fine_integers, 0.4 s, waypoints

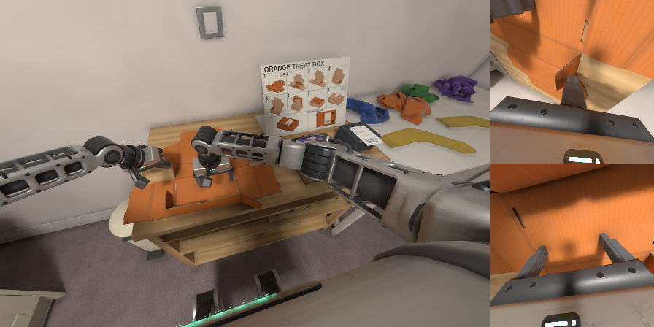R 468 -4 15, 6 0 -100, 1 100 0, 99. L 551 157 59, 40 -38 -83, 12 92 -37, 0. Base. Head -15 50. Camera 113 -20 516, 62 -17 -76, -26 -97 0
46791,-423,1524,169,30783,-5,9948,55143,15715,5875,517,26553,-5449,0,0,0,0,-2629,8724

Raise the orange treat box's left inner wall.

46430,-469,264,6,30835,76,10000,50763,23538,5852,549,26754,-4452,0,-3,2,3,-2626,8723
